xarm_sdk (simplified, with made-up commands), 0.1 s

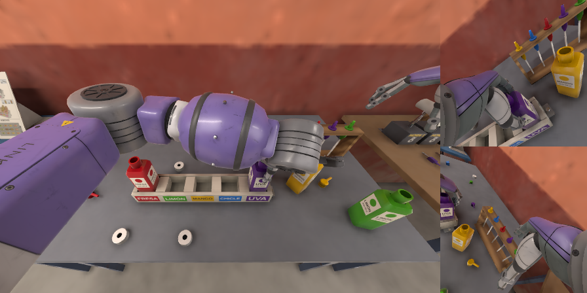R 489 -442 288, 0 0 -100, 87 50 0, 96, tips 15 -12 123, 21 106 124, 4 106 125, -13 107 122. L 436 -127 137, 0 0 -100, -100 0 0, 55, tips 15 -11 124, 21 -81 125, 4 -81 126, -12 -82 122. Base. Head 0 45. Camera 176 0 490, 71 0 -71, 0 -100 0
right.set_servo_cartesian([489.4, -442.4, 288.3, -179.8, 0.0, 119.9])
right.set_gripper_position(850)
right.move_thumb(15.0, -12.1, 123.0)
right.move_index(21.1, 105.7, 124.2)
right.move_middle(4.0, 106.4, 125.3)
right.move_ring(-12.5, 106.8, 121.6)
left.set_servo_cartesian([436.4, -127.2, 136.6, 179.9, 0.3, -90.3])
left.set_gripper_position(485)
left.move_thumb(14.8, -11.3, 124.4)
left.move_index(20.8, -81.0, 125.5)
left.move_middle(4.3, -81.2, 125.7)
left.move_ring(-12.2, -81.6, 121.8)
base.move(0.0, 0.0, 0.0)
head.move(0.0, 45.0)

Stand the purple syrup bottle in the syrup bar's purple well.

right.move_thumb(14.9, -12.0, 123.1)
right.move_index(21.1, 105.6, 124.2)
right.move_middle(3.9, 106.3, 125.3)
right.move_ring(-12.6, 106.7, 121.6)
left.set_servo_cartesian([435.4, -127.2, 158.6, 179.9, 0.3, -90.3])
left.set_gripper_position(451)
left.move_thumb(14.8, -12.7, 124.4)
left.move_index(20.8, -80.0, 125.5)
left.move_middle(4.3, -79.2, 125.7)
left.move_ring(-12.2, -80.6, 121.8)
base.move(-0.2, 0.0, 0.0)
